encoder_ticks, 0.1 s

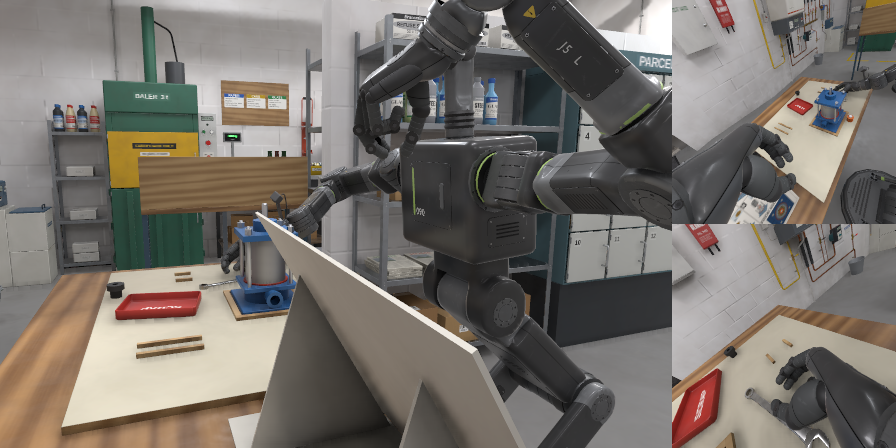R joints 42 79 -64 130 1 -51 163, 478 -284 45, 64 59 -49, 61 -78 -14, 21, tips 15 29 124, 23 65 125, 6 65 125, -10 41 63, -22 39 57. L joints 109 78 -60 98 125 -95 8, 359 330 344, -22 -31 -93, -82 58 0, 14, tips 15 -32 125, 24 -62 125, 6 -61 125, -10 -40 66, -21 -39 59. Torso joints 246. Base. Camera 660 886 343, -36 -92 -16, -93 37 1
2522,2943,1318,3531,2059,1473,3898,21,15,29,124,23,65,125,6,65,125,-10,41,63,-22,39,57,3286,2933,1360,3164,3469,964,2138,14,15,-32,125,24,-62,125,6,-61,125,-10,-40,66,-21,-39,59,246,0,0,2048

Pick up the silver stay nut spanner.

2522,2945,1318,3532,2060,1474,3898,21,16,29,124,23,65,125,6,65,125,-10,41,65,-21,39,59,3286,2933,1360,3164,3469,964,2138,15,15,-32,125,24,-62,125,6,-62,125,-10,-40,66,-21,-39,59,246,0,0,2048
